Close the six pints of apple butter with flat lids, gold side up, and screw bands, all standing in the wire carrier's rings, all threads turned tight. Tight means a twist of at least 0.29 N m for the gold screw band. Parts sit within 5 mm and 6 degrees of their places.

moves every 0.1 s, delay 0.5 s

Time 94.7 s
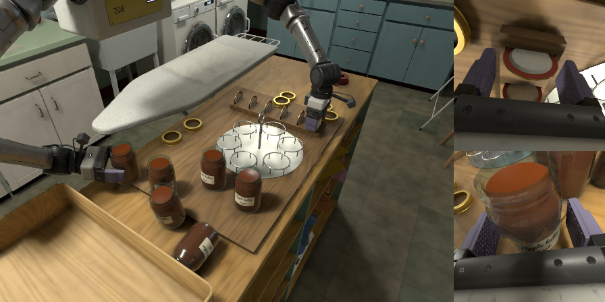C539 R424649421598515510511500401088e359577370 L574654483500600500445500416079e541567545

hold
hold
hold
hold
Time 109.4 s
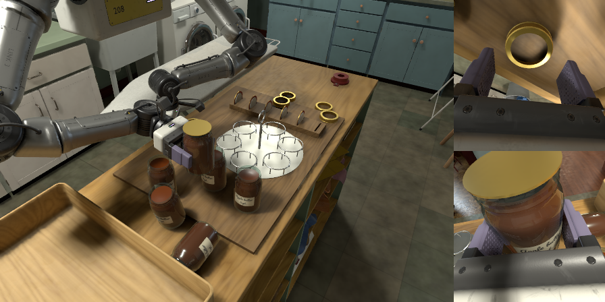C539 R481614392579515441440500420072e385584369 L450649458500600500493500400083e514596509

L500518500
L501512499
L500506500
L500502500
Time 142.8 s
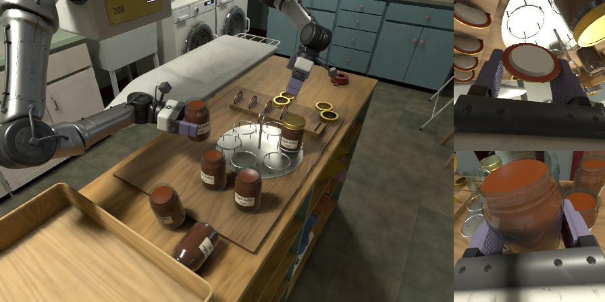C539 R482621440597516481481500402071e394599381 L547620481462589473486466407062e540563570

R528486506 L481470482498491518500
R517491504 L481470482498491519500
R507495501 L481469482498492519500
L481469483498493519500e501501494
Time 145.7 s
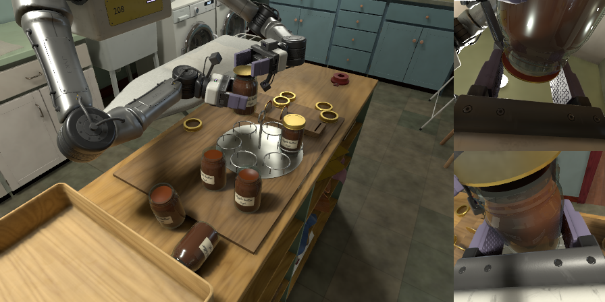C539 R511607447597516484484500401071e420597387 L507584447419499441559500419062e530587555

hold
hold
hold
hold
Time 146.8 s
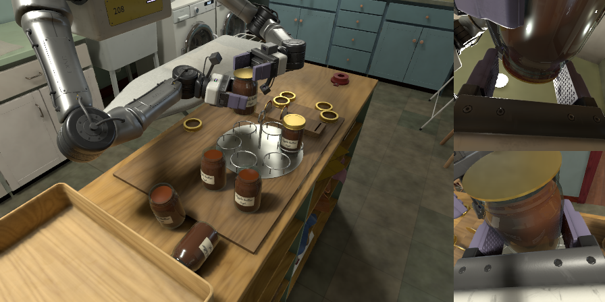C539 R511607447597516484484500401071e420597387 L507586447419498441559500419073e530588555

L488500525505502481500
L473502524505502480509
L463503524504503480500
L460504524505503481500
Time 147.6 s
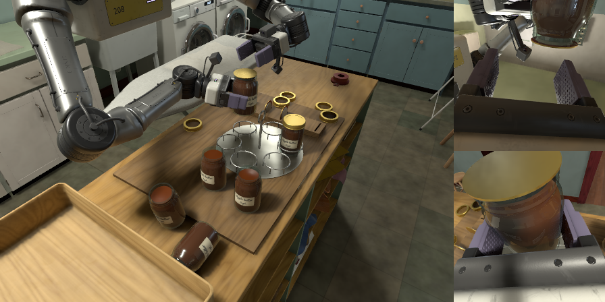C539 R511607447598516485484500401071e420597387 L506583461424533444554485417073e536573570

L478540514507506481500
L481543513507506481500
L482545513507507481500
L482545513507507482500
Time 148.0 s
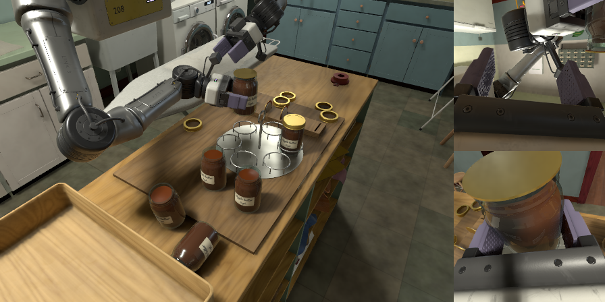C539 R511607447598516484484500401071e420597387 L492587470432554450546478414082e537567573

L482544513507507482500
L482543513508507482500
L482543513508508482500e493523474
L482543513509508483500e491524473
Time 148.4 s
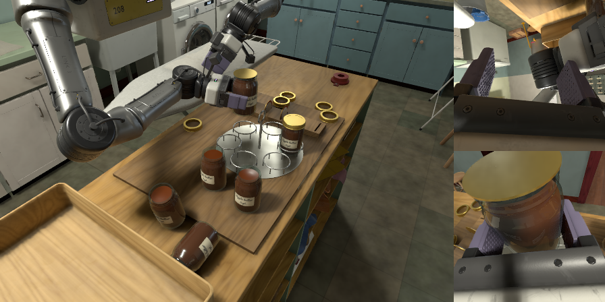C539 R511607447598516485484500401071e420597387 L481605477448577462531476408082e537571568

L483543513509508483500e488526472
L483541512509508483500e485526472
L487538510509507485500e485523473
L491532508509507487500
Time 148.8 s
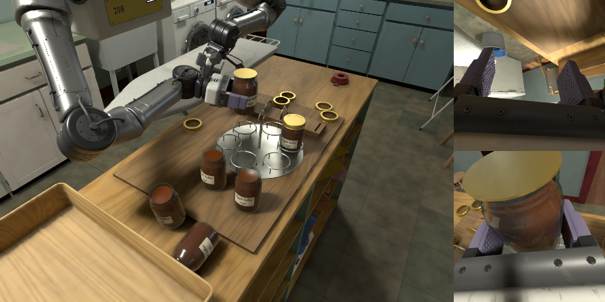C539 R511607447597516484484500401071e420597387 L473623482467591476515480403082e534580560

L496522505507505490500
L499512502504503493500
L500505501502501497500
hold
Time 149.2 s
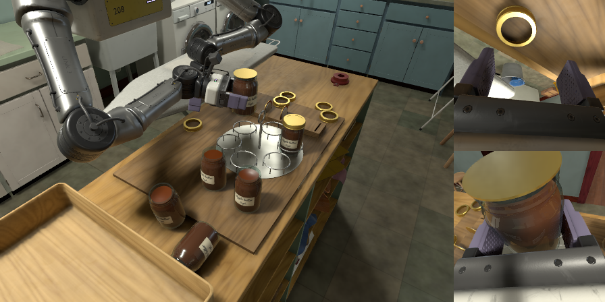C539 R511607447597516484484500401071e420597387 L466641487488599491500491400082e529590548

hold
L501500500
hold
hold
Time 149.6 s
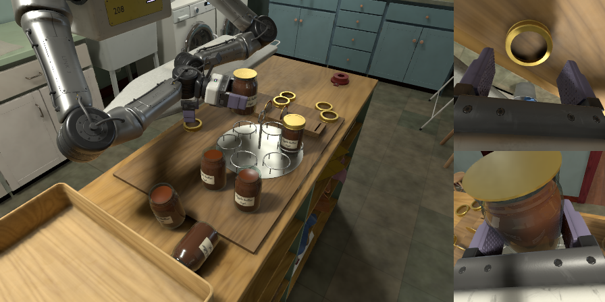C539 R511607447597516484484500401071e420597387 L464649489500600500493500400082e526594543

hold
L501500500
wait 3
L500504499
L500508499
L500515500
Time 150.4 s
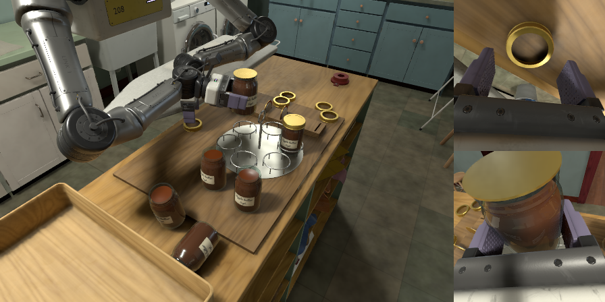C539 R511607447597516484484500401071e420597387 L464649489500600500493500400082e526594543

L500519500
L501521500
L500518499e497503499
L500513500
L501506499
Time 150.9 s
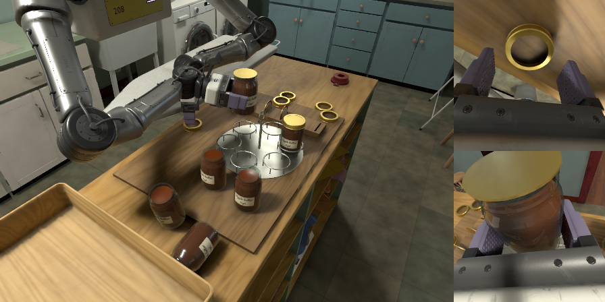C539 R511607447597516484484500401071e420597387 L464651489500600500494500400082e525595543

L500502500
hold
L500500500500501500474
hold
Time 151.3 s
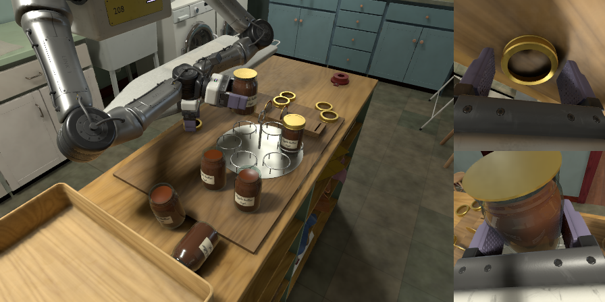C539 R511607447597516484484500401071e420597387 L464659489500600500493500400082e523597544

L501500499500500500500
hold
hold
hold
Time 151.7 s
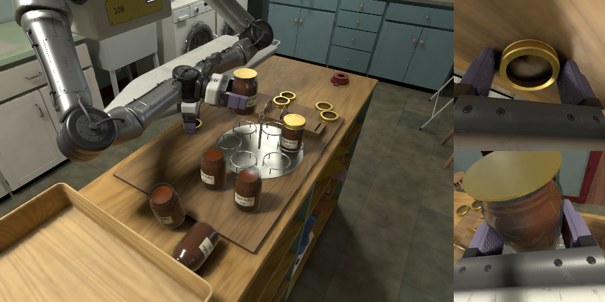C539 R511607447597516484484500401071e420597387 L464660489500600500493500400082e523597544

hold
hold
hold
hold
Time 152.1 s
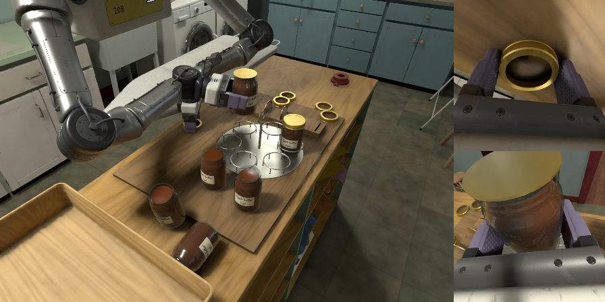C539 R511607447597516484484500401071e420597387 L465661489500600500493500400070e523597544

L500496500
L501491500
L505481499500498500500
L509471497500496500500
L514461496500494500500e514483499
L518454494500493500500
L521450493500491500500
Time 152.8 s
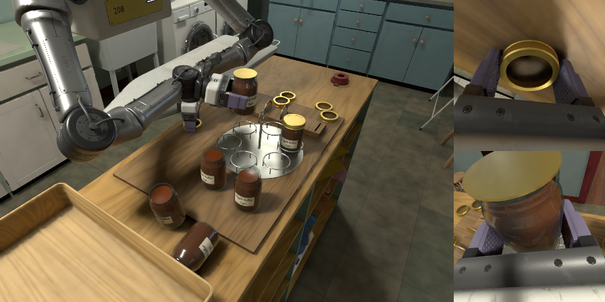C539 R511607447597516484484500401071e420597387 L465659489500600500493500400069e523597544

L522449493501491500500
L523449493501491500500e517473497
L524448493500490500500e518469497
L524448493500490500500
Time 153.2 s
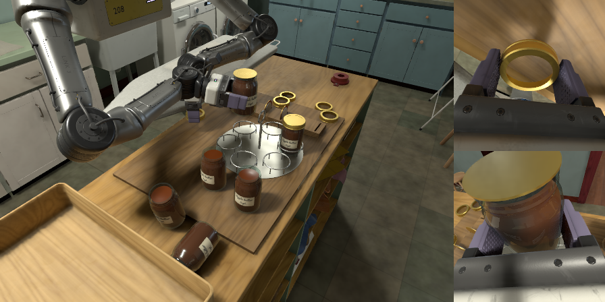C539 R511607447597516485484500401071e420597387 L470644487500600500501500400069e529591544

L522448493500490500500
L522449492500490500500
L523449492500490500500
L523450491500491500500e513464496
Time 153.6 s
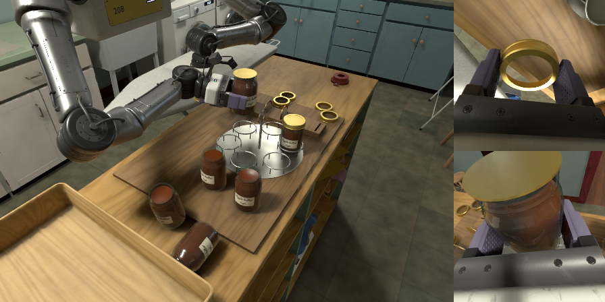C539 R511607447598516484484500401071e420597387 L479622485500600500514500401069e536580544

L523452489500491500500e514453495
L523460482500490500500e510458491
L522470473500490500500
L520483462500490500500
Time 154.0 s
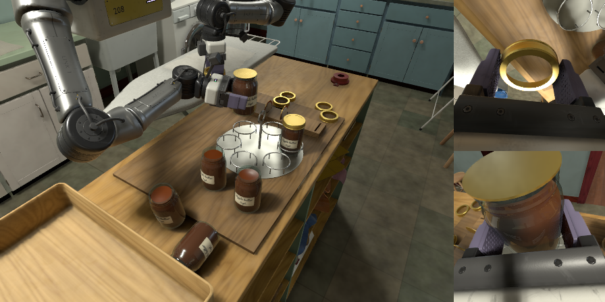C539 R511607447597516484484500401071e420597387 L487604482500600500527500404069e540571543

L519492454500490500500
L519498451500491500500
L518501452500491499500
L514505461500491499500
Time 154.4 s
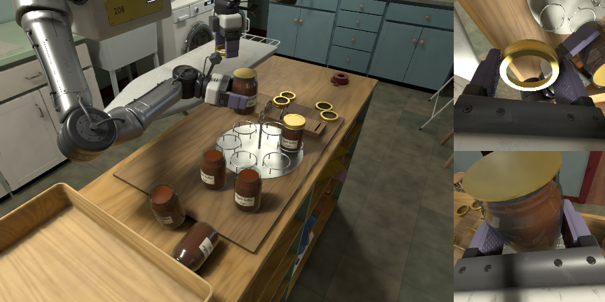C539 R511607447598516484484500401071e420597387 L498584475500600500541500409069e545552539

L510507472499492499500
L506508485499495500500
L502506493499497500500
L501504498
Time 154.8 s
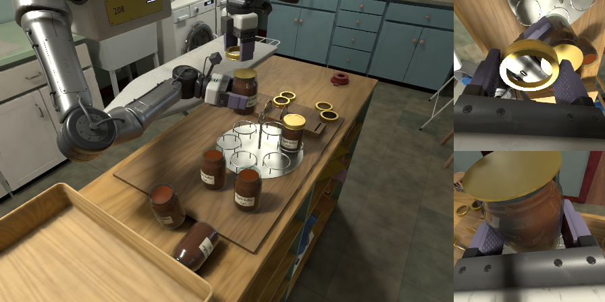C539 R511607447597516484484500401071e420597387 L504582458499600500552501414069e545551529

hold
hold
hold
L500503500
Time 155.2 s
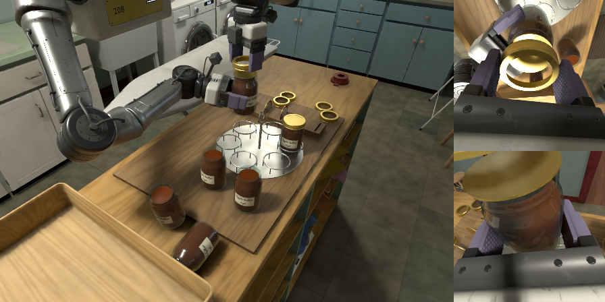C539 R511607447597516484484500401071e420597387 L508584448500600500560500420069e542552521

L500506501
L500509501
L500510500
L501511500
L501510500
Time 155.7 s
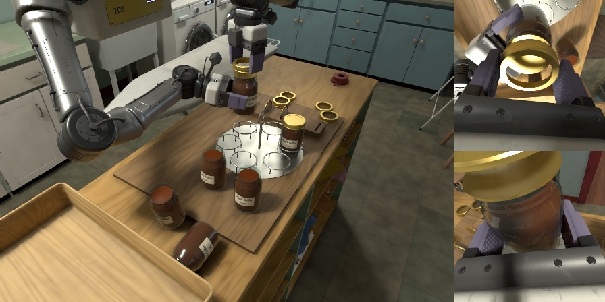C539 R511607447597516485484500401071e420597387 L508585448500600500560500420069e542552521

L500508500
L500505500
L500503500
hold
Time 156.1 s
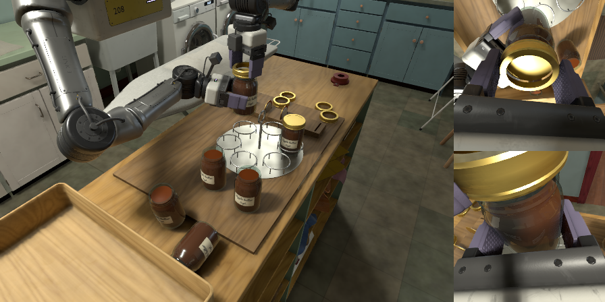C539 R511607447597516484484500401071e420597387 L508589448500600500560500420069e542555522

hold
L500502500501516500500
L500503500501534500500e502492500
L500503500500547500500
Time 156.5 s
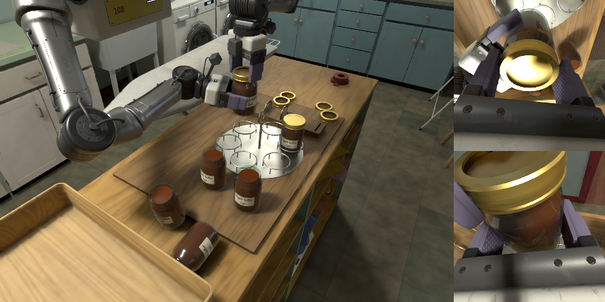C539 R511607447597516484484500401071e420597387 L508591448500600499560500420069e542556522

L500503500500552500500
L500503500500555500500
L500503500500556500500
L500503500500556500500
L500503500500556500500
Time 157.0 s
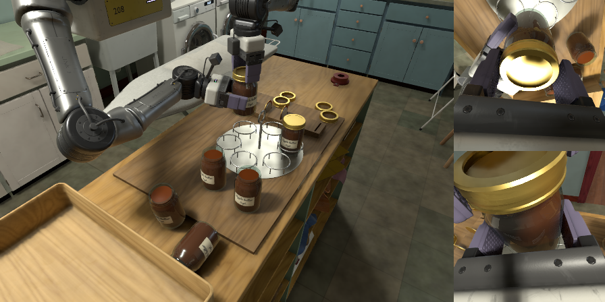C539 R511607447597516484484500401071e420597387 L508591448500600500525500403069e542553522

L499503500500556500500e501492499
L499503500500557500500
L499503500500556500500
L499503500500556500500
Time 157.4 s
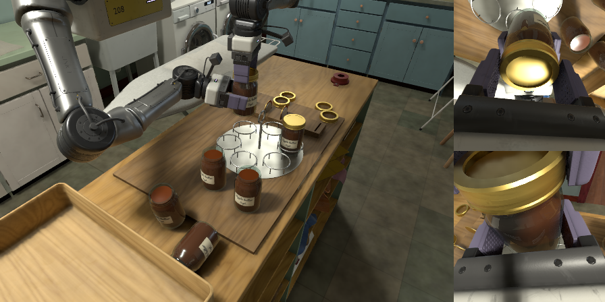C539 R511607447597516484484500401071e420597387 L508591448499600500450499414069e543551522

L499503500500556500500
L500503500500556500500
L499503500500556500500e501494500
L499503500500556500500
